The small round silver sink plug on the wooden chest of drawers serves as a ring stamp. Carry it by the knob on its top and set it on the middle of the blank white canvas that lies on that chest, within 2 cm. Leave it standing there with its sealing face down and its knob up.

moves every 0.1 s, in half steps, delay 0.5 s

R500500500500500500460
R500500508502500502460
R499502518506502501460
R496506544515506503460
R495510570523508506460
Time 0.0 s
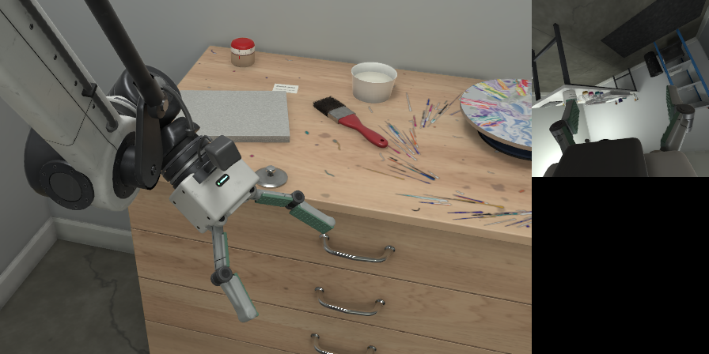C535 R509619372570559459559484579126e444495322

R492512595532512510460
R493514611539514513465
R493516622541516514500
R491518624541518514500
R492520626541518514500
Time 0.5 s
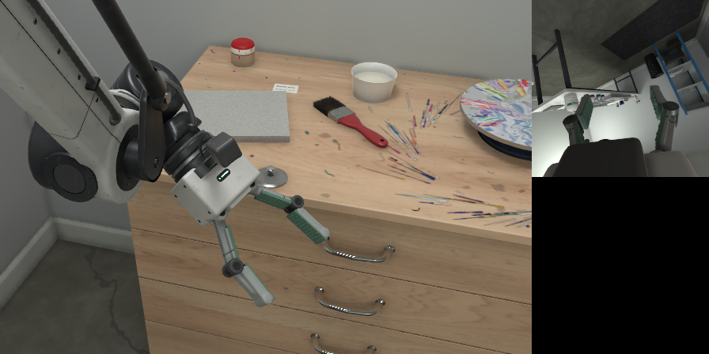C535 R509620379568563462561479576077e444495324

R490520626542520516500
R492522626540520519500
R491522624540520519500
R492524626538520519500
R491526624538522519500
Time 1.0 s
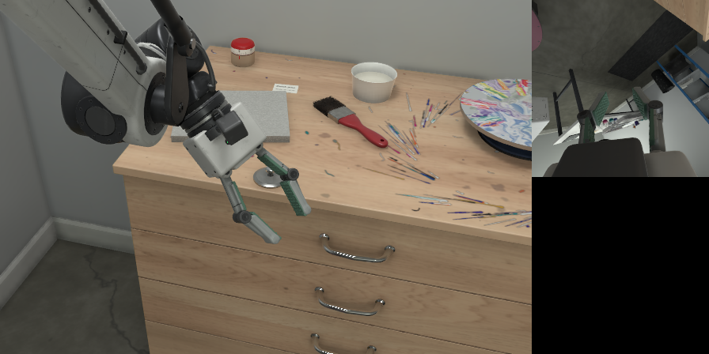C535 R507624404558578474573466560042e446497331

R491528624537522521500
R493532624537524523500
R493534624537524523500
R493538622535524524500
R492542620534524526500
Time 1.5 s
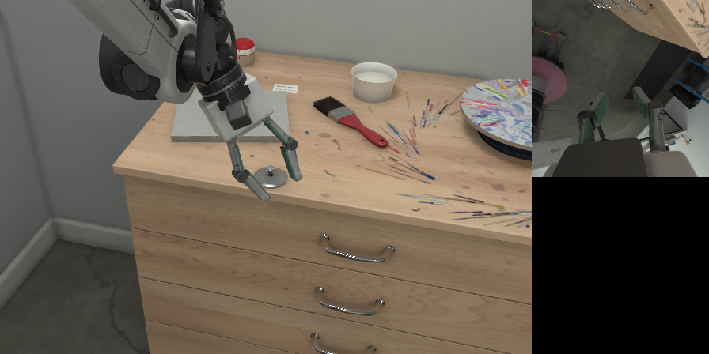C535 R505628430544589490585463537042e450500342

R494546617534524526500
R496552615532524529500
R495560611532524529500
R497568600530524527500
R498574586526522528500
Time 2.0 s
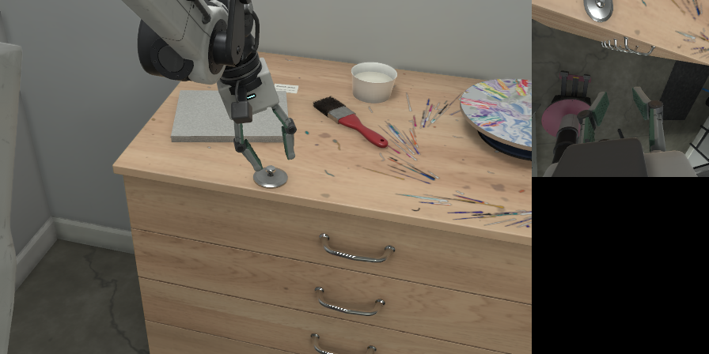C535 R503636456528596507595472512042e455506356

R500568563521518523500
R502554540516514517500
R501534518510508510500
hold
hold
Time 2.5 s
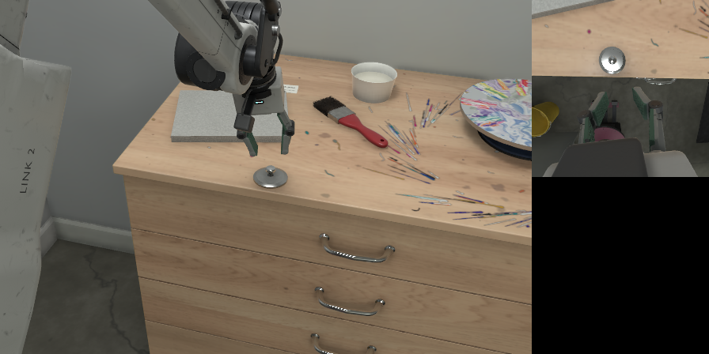C535 R502649479511596524599491491042e462517371

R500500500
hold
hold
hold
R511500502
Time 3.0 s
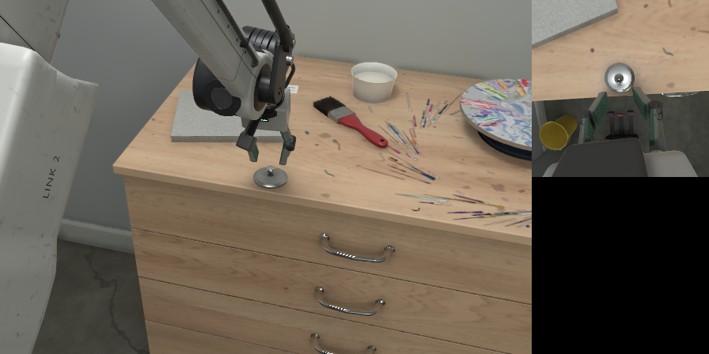C535 R502656484505595531599500484042e465522376

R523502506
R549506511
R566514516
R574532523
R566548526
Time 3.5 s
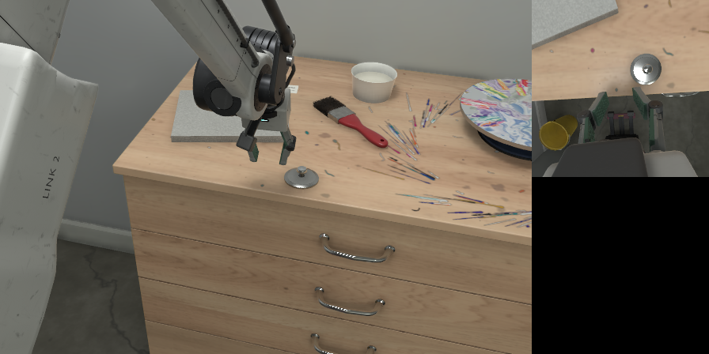C535 R503656484505595531599500484042e465522376

R543554524
R522548520
R509536513
R502528510
hold
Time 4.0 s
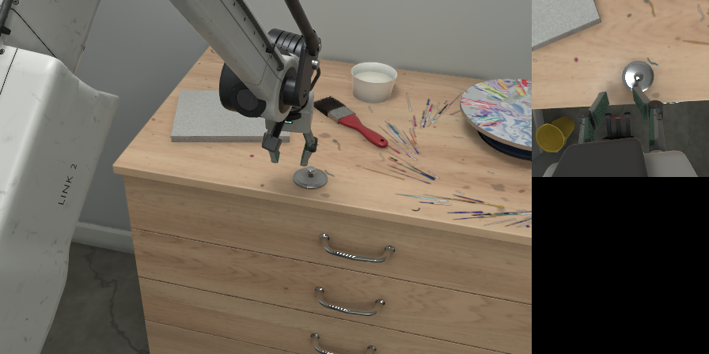C535 R515660488505595531599500484042e472528380

R497518507
hold
hold
hold
R498498500
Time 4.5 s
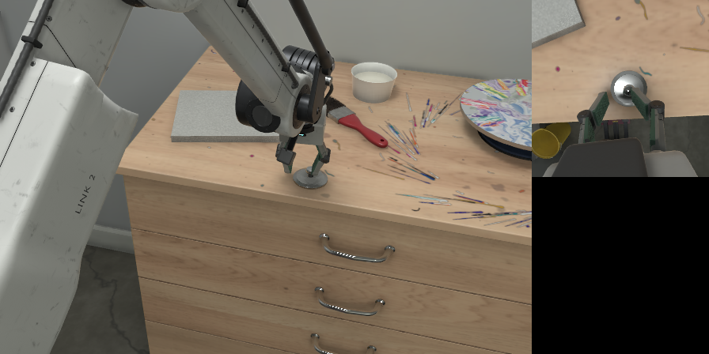C535 R519667490506595531599499484041e475533384

R510480490500500500500
R516472489
R519478492500500500500
R518498501500500502500
R515516505
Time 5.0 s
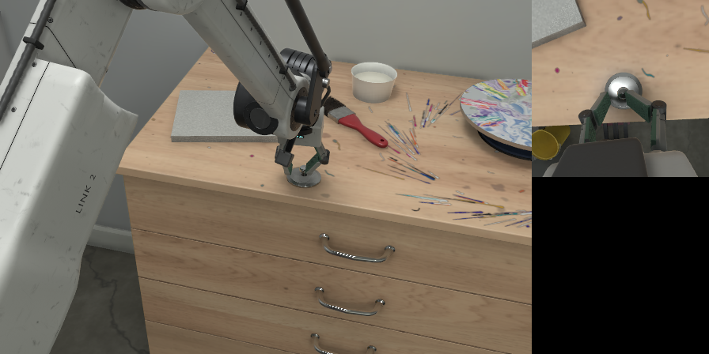C535 R518668491506595531599499484035e475534385

R510526508500500502500
R506526509
hold
hold
R507512503
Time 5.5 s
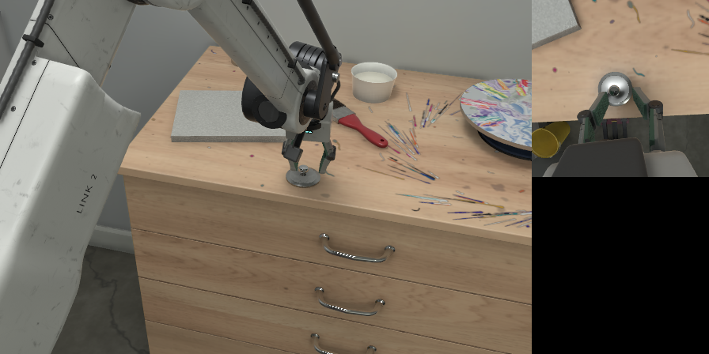C535 R522665490506595531599500484042e476533383

hold
hold
R502496498
R497482494
R491474496
